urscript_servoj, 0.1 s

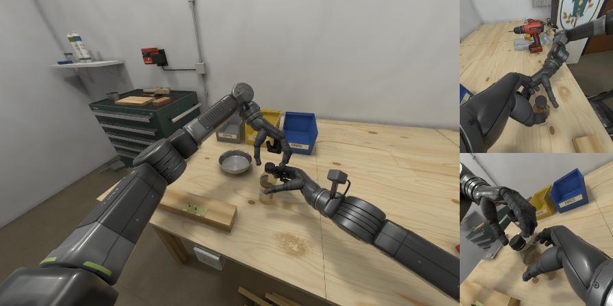R joints 69 36 -69 112 -148 33 -66, 531 62 100, 1 94 -34, 100 -1 0, 80, tips 15 -1 126, 21 93 125, 4 94 125, -12 95 122, -28 97 106. L joints 97 21 -63 54 120 -100 -27, 539 76 165, -52 -9 -85, -18 98 0, 52, tips 15 -14 125, 23 -81 126, 6 -81 125, -10 -40 66, -21 -39 59. Torso joints 180. Camera 166 35 467, 74 34 -58, 37 -92 -6
servoj([1.2030, 0.6215, -1.2004, 1.9528, -2.5810, 0.5679, -1.1474]) # right
rq_move(43) # right
set_thumb([0.015, -0.001, 0.126]) # right
set_index([0.021, 0.093, 0.125]) # right
set_middle([0.004, 0.094, 0.125]) # right
set_ring([-0.012, 0.095, 0.122]) # right
set_little([-0.028, 0.097, 0.106]) # right
servoj([1.6870, 0.3621, -1.1018, 0.9365, 2.0884, -1.7382, -0.4738]) # left
rq_move(118) # left
set_thumb([0.015, -0.014, 0.125]) # left
set_index([0.023, -0.081, 0.126]) # left
set_middle([0.006, -0.081, 0.125]) # left
set_ring([-0.010, -0.040, 0.066]) # left
set_little([-0.021, -0.039, 0.059]) # left
set_torso([0.180])

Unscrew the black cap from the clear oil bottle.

servoj([1.2078, 0.5978, -1.2122, 1.9438, -2.6116, 0.5780, -1.1202]) # right
rq_move(63) # right
set_thumb([0.015, 0.003, 0.124]) # right
set_index([0.021, 0.089, 0.125]) # right
set_middle([0.004, 0.089, 0.125]) # right
set_ring([-0.012, 0.090, 0.122]) # right
set_little([-0.027, 0.095, 0.107]) # right
servoj([1.6709, 0.3767, -1.0995, 0.9672, 2.0875, -1.7259, -0.4661]) # left
rq_move(113) # left
set_thumb([0.015, -0.013, 0.125]) # left
set_middle([0.007, -0.082, 0.125]) # left
set_ring([-0.010, -0.040, 0.067]) # left
set_little([-0.021, -0.039, 0.060]) # left
